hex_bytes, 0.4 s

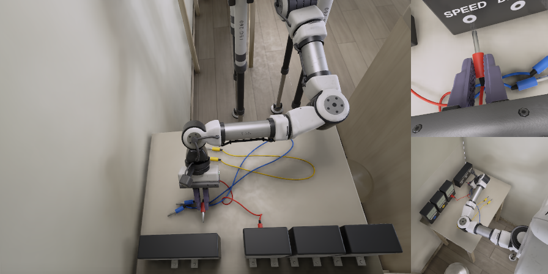R -107 706 165, -1 76 -65, -100 0 2, 12. Base. Camera 782, -12 87 48, 99 14 0

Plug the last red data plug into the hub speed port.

8517F189380C7EF7E7FEE800800800
